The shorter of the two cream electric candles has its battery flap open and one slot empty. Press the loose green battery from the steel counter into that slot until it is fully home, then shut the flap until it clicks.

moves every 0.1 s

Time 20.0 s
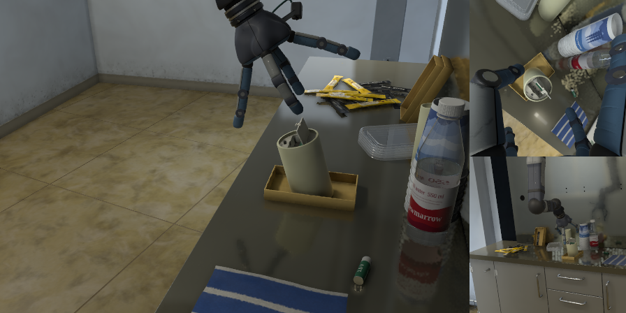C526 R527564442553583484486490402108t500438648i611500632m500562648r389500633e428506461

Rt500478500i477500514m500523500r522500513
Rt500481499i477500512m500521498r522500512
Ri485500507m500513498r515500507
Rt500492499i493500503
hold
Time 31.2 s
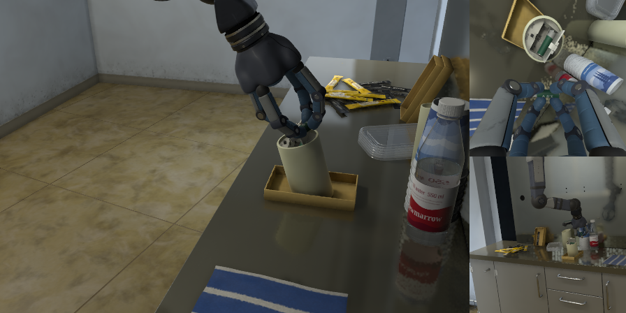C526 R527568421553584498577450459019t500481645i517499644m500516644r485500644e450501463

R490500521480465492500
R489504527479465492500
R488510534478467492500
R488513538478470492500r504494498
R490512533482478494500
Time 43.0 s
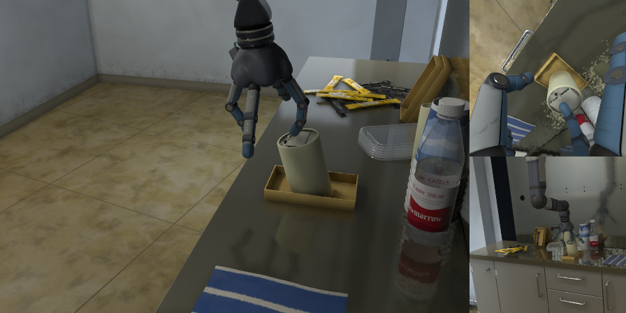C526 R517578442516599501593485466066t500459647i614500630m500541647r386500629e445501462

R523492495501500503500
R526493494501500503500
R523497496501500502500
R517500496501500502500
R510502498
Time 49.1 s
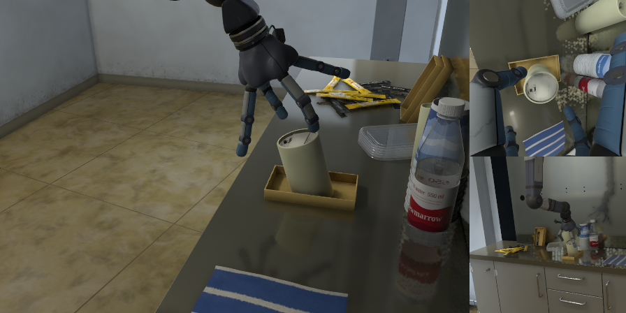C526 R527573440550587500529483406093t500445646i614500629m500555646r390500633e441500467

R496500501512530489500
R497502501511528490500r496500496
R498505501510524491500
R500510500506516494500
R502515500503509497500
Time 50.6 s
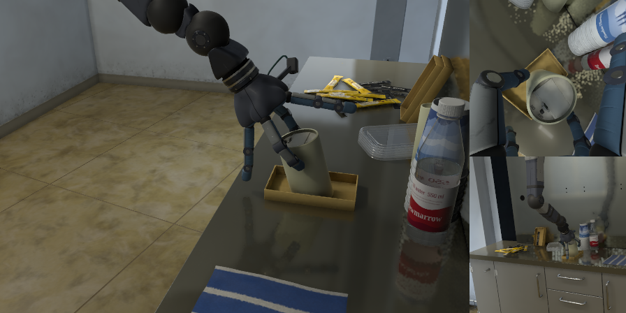C526 R529588439561579490484500401082t500451646i614500629m500549646r390500633e440500465

Rt500505500m500495500
Rt500504500m500495500
Rt500504500m500495500
Rt500504500m500495500
Rt500504500m500499500
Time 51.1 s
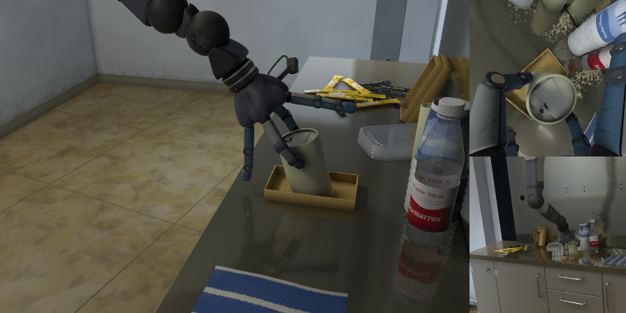C526 R529588439561579490484500401071t500457646i614500629m500544647r390500633e440500465

Rt500505499i499500501m500491498r496500497
Rt500513497i496500503m500479494r499500499
Rt500521493i494500505m500467488r503500502
Rt500522493i494500505r507500505
Rt500523492i494500505m500468488r506500505
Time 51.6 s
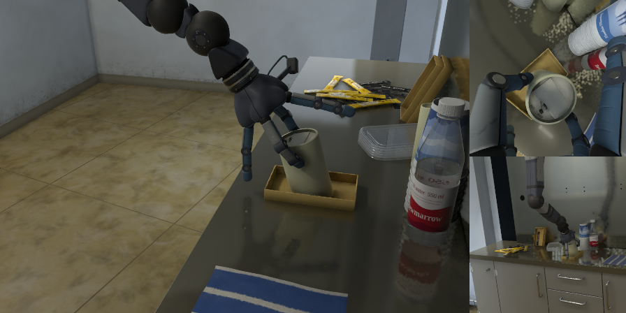C526 R529588439561579490484500401067t500458646i609500634m500542646r393500635e440500465

Ri494500505r507500505
Ri493500505r507500504
Rr506500504
Rr507500504
Ri497500502r507500504
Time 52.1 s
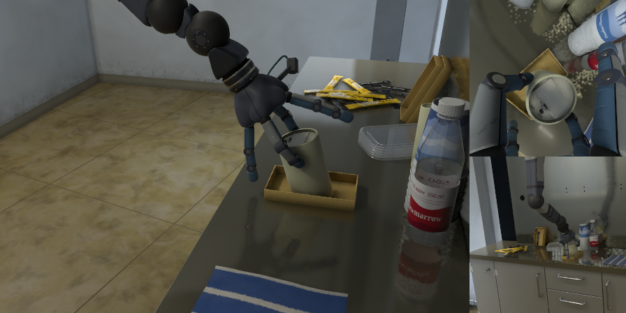C526 R529588439561579490484500401067t500459646i601500640m500542646r402500642e440500465

R500498500i496500502r505500503
R500495500r504500502
R500489500500499500500
R500483500498497500500i496500502
R500480500494492502500
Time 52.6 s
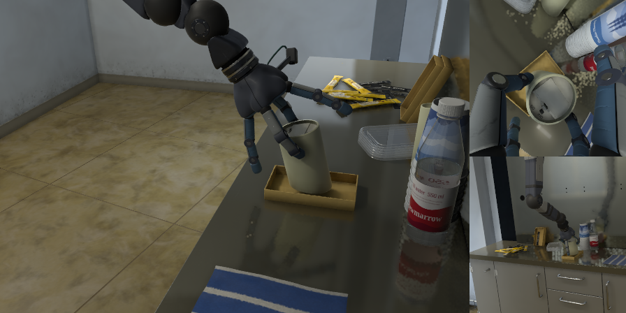C526 R529582439561579490488497401067t500459646i596500643m500542646r408500644e438500466

R501481500489484504500i496500502r502500500
R502485500484476506500
R505490499480470508500i497500501r502500501
R508494499478467508500
R509497498478465508500
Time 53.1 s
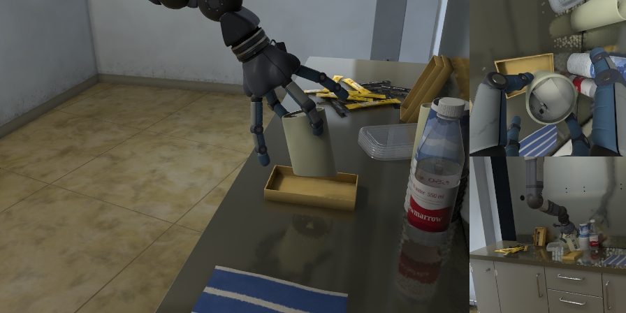C526 R531576439554584492540466415067t500459646i591500645m500542646r410500645e438500466

R509499499478464509500i498500501
R510499498478464509500
R510499499478463508500
R509499499479463508500
R509499499480462508500
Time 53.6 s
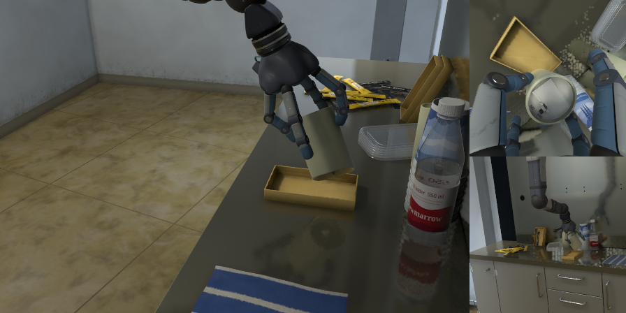C526 R536576438546589492586454480067t500459646i589500645m500542646r410500645e445501462

R508500498482461508500
R508500498483461508500
R508499498484460508500
R508500499485460508500
R508500499484460508500
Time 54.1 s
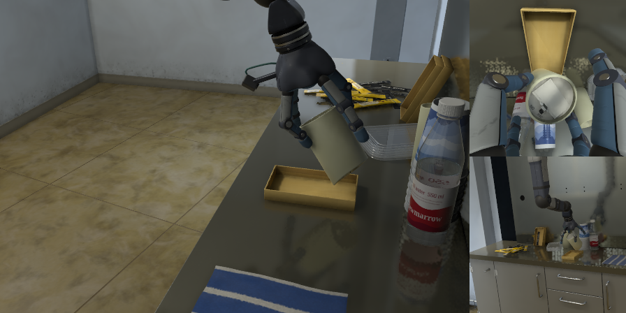C526 R540577437537593495576473558067t500459646i589500645m501542646r410500645e454501459

R508500499484460508500
R508500499485462508500
R507502499487466507500
R505506500491475505500
R503509500494485503500
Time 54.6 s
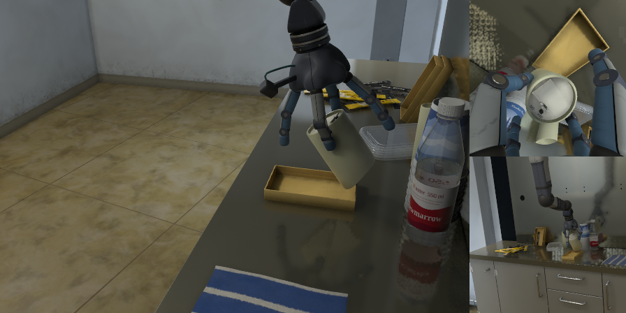C526 R543579437529596493530498595067t500459646i589500645m501542646r410500645e462501457

R501511500
R500511500
R500509499
R500505500
hold
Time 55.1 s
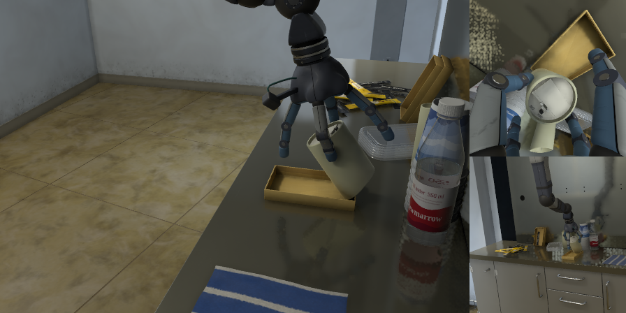C526 R544584437528596492528500596067t500459646i589500645m501542646r410500645e465501456

hold
hold
hold
hold
hold
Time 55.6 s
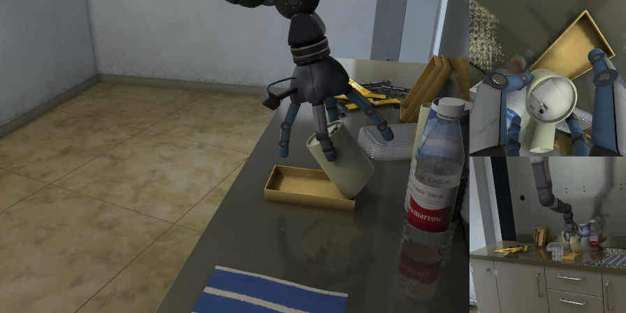C526 R543584437528596492528500596067t500459646i589500645m501542646r410500645e464501456

Rm498468489
Rt500521493m498470490
R500501500t500516496m498477494
Rt500512497m499482496
R499501500t500510498m500485497
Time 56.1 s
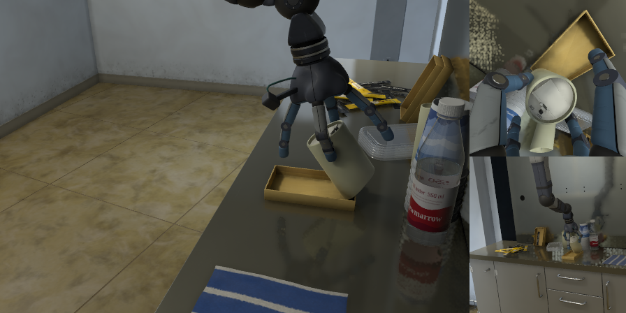C526 R543584437528596492528500596068t500458646i589500645m500542646r410500645e464501456

R497503501t500508499m500488498
R492505502t500507499m500489498
R487507504t500506499m500491499
R483510505i502500499m500492499r499500499
R483511505t500506499i503500498m500493499r497500498
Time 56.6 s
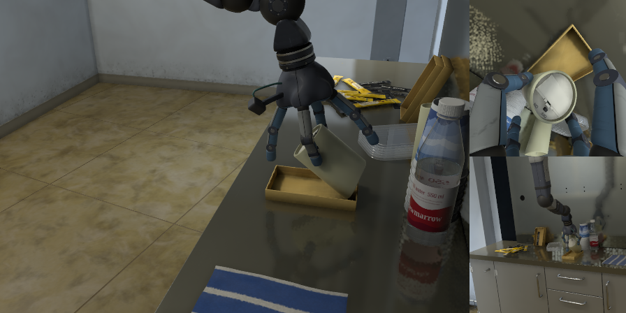C526 R537587439528596492528500596069t500458646i590500645m500543647r410500645e460501457

R484512504t500505499i505500498r495500498
R486512504i505500497r495500497
R488511503i505500498r495500498
R490510503i504500498m499493499r496500498
R492509502
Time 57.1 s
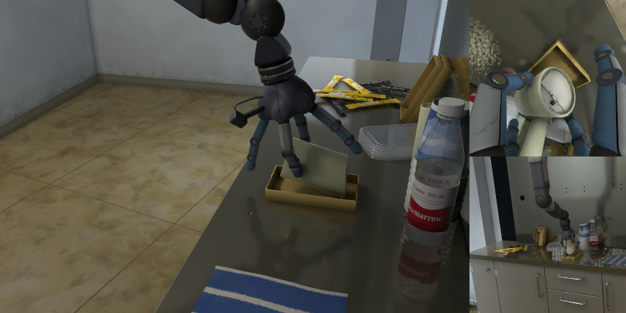C526 R530593441528596492528500596070t500457646i597500642m500543647r403500642e455501459

R493509502i502500499r498500499
R494509501500499500500i502500499m500493499r498500499
R494509502
R496508501i502500499r499500499
R497506501r499500499
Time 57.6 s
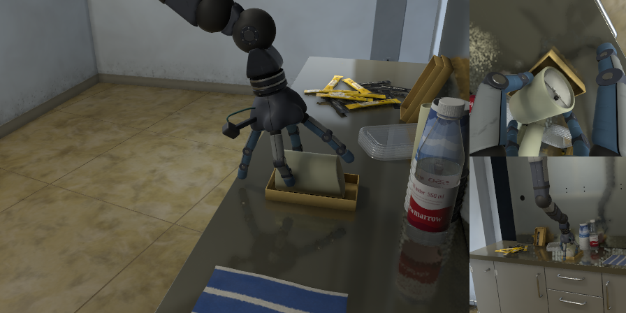C526 R527598441529595492527500596069t500458646i600500640m500543647r401500641e455501459

hold
R498502501
Ri501500499m502493499
hold
hold
